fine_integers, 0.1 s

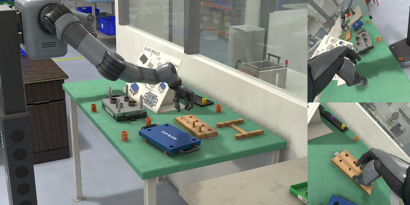R 620 -253 106, 0 0 -100, 99 15 0, 31, tips 17 23 123, 26 70 125, 6 71 124, -13 40 67. L 416 421 192, 0 0 -100, -27 96 0, 61, tips 17 -8 124, 27 -85 125, 6 -86 125, -13 -40 67. Base. Camera -330 -2001 828, 39 86 -33, 91 -42 -1
61972,-25331,10610,20486,23796,-31,3077,1711,2316,12327,2563,7014,12470,560,7072,12436,-1312,4036,6658,41647,42103,19194,4203,-31087,36,6085,1691,-811,12353,2705,-8526,12510,560,-8566,12506,-1311,-4035,6667,0,0,0

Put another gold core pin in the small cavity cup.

64830,-29400,9696,21345,23111,-204,3068,1718,2250,12326,2536,7039,12399,560,7078,12433,-1329,4027,6612,41643,42097,19202,4200,-31083,38,6074,1701,-820,12356,2712,-8543,12510,560,-8561,12510,-1322,-4044,6618,1,0,-1
